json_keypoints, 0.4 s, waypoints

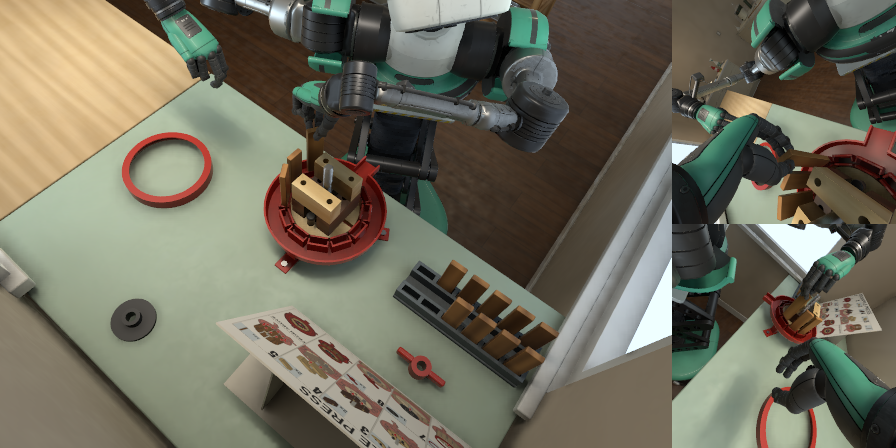R 271 -430 192, 0 0 -100, 51 86 0, 21, tips 15 28 124, 23 64 125, 6 65 126, -10 40 66, -22 39 60. L 390 -184 215, 10 -18 -98, 87 48 0, 7, tips 15 -35 124, 24 -57 125, 6 -57 125, -10 -42 56, -22 -42 51. Base. Camera 975 -90 895, -50 -3 -87, -16 99 6
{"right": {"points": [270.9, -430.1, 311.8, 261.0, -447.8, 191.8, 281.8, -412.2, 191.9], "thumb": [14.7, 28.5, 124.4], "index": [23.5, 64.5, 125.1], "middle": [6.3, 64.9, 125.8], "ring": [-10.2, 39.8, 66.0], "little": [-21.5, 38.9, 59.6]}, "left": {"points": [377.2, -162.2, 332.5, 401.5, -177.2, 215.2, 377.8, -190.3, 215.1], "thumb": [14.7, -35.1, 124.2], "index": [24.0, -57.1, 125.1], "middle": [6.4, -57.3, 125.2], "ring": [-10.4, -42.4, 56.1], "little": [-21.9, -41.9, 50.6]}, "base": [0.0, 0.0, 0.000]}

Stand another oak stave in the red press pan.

{"right": {"points": [270.8, -429.9, 312.0, 260.9, -447.6, 191.9, 281.7, -412.0, 192.0], "thumb": [14.8, 28.7, 124.4], "index": [23.5, 64.6, 125.6], "ring": [-10.2, 39.9, 66.0], "little": [-21.3, 38.8, 59.6]}, "left": {"points": [380.9, -163.2, 326.3, 402.5, -180.5, 209.1, 385.3, -190.6, 209.1], "thumb": [16.8, -50.0, 119.4], "index": [22.3, -50.5, 122.6], "middle": [5.5, -49.6, 121.3], "ring": [-10.6, -42.6, 56.0], "little": [-21.5, -41.9, 50.5]}, "base": [0.2, 0.0, 0.000]}
